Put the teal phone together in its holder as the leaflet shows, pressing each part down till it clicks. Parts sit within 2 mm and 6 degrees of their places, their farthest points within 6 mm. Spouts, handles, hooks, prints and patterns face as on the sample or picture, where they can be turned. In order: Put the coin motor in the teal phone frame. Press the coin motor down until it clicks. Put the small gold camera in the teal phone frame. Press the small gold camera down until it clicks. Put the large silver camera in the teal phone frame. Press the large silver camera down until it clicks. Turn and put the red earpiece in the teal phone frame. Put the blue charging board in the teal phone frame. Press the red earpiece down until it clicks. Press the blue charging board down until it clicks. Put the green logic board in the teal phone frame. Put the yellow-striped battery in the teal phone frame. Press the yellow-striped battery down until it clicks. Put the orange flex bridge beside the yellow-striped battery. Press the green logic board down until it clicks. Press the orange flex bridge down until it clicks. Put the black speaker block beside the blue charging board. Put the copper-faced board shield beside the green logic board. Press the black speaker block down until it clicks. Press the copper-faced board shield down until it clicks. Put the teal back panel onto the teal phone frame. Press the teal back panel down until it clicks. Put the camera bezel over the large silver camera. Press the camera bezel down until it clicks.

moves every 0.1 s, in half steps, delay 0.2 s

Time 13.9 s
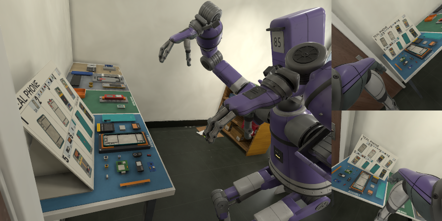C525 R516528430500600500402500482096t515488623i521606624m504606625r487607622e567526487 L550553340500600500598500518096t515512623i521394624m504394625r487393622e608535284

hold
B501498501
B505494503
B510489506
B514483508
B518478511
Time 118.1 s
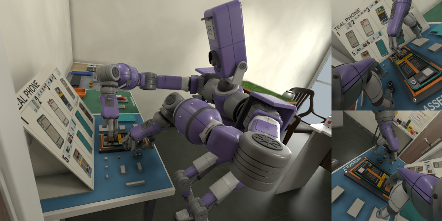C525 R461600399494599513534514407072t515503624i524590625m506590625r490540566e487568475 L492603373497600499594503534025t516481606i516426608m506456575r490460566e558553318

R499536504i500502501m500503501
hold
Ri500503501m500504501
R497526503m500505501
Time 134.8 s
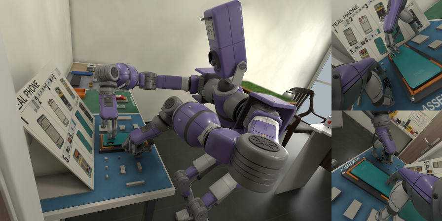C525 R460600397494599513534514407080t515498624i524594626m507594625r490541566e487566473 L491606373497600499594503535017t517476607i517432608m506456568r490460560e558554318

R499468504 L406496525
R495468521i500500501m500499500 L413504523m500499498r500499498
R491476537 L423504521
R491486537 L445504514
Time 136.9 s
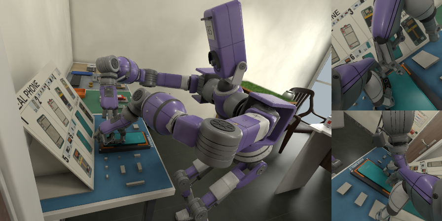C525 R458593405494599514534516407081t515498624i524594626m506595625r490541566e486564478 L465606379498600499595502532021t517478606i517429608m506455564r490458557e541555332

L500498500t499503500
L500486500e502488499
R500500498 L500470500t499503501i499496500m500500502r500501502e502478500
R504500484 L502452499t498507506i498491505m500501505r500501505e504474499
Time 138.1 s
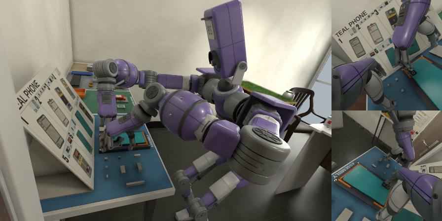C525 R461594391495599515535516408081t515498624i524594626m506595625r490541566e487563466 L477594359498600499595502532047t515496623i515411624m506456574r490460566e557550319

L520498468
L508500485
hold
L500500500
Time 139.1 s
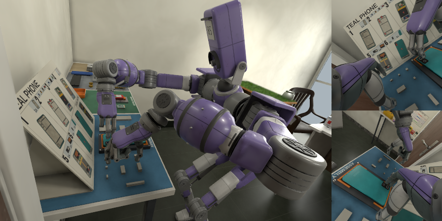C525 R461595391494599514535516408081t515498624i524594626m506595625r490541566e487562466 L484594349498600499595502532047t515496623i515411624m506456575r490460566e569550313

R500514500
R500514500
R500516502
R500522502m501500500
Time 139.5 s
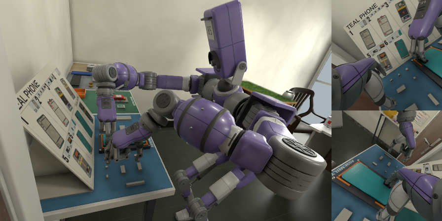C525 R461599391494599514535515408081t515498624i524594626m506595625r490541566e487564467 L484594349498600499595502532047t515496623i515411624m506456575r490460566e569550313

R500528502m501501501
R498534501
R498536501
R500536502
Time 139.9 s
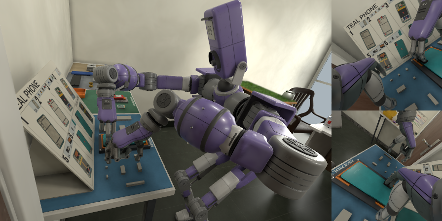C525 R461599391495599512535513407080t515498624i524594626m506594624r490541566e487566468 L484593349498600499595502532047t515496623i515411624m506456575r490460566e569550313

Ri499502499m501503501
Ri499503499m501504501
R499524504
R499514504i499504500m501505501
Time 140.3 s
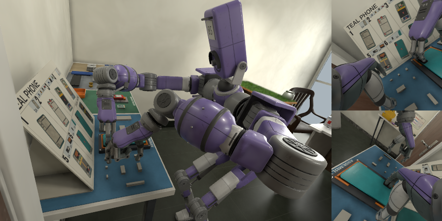C525 R461600390495599510535511407079t515498624i524593625m506592625r490541566e487567468 L484593349498600499595502532047t515496623i515411624m506456575r490460566e569550313

R500502502m501505502
R500492500510500502500i499504500m501506502
R501476502t500494500i499507500m501512501
R500462508t500491499i500507500m500515499
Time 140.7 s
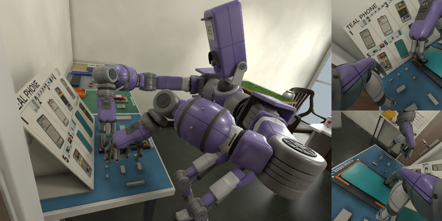C525 R461599391495599512535513407081t515498624i524596625m506594625r490541566e487566468 L484594349498600499595502532047t515496623i515411624m506456575r490460566e569550313

R495466538m500507499
R487480573i501502500m499500499
R483492597e499498584
R484496605e502502587
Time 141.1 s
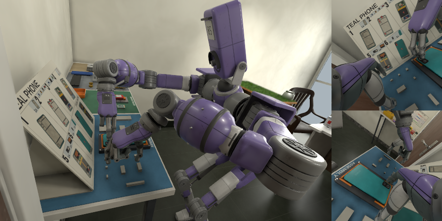C525 R460594394494599515535516407096t515491623i523604625m507608625r490541566e487563469 L484594349498600499595502532047t515496623i515411624m506456575r490460566e569550313

R483498609m500499500e509508586
R484500605e512508579
R484500595e515502569
R487502581
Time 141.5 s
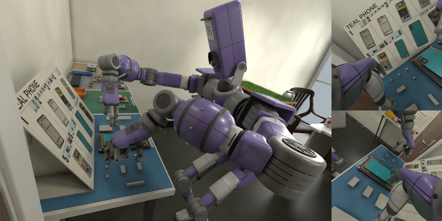C525 R457592415494599514534516407096t515490623i524604625m506605625r490541566e487564486 L484594349498600499595502532047t515496623i515411624m506456575r490460566e569550313

R491500557
R494500536
R497500514
R499502504
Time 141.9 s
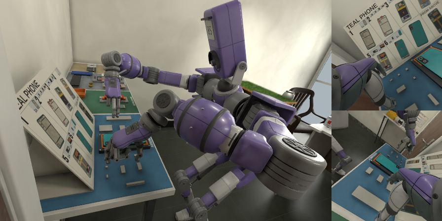C525 R454592432494599514534516407096t515489623i524604625m506605625r490541566e490564498 L484594349498600499595502532047t515496623i515411624m506456575r490460566e569550313

hold
hold
hold
hold
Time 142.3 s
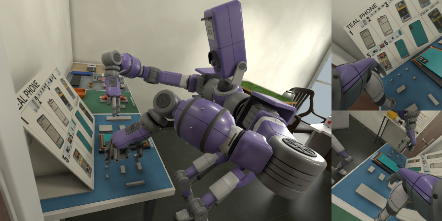C525 R454592434494599515535516407096t515489623i524604625m506605625r490541566e490565500 L484594349498600499595502532047t515496623i515411624m506456575r490460566e569550313

hold
hold
hold
hold
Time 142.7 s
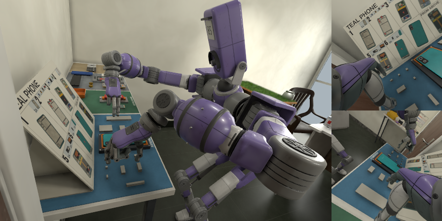C525 R454593434494599515535516407096t515489623i524604625m506605625r490541566e490565500 L484594349498600499595502532047t515496623i515411624m506456575r490460566e569550313

hold
hold
hold
hold
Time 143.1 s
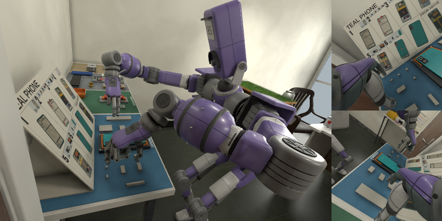C525 R454593434494599515535516407096t515489623i524604625m506605625r490541566e490565500 L484594349498600499595502532047t515496623i515411624m506456575r490460566e569550313

done
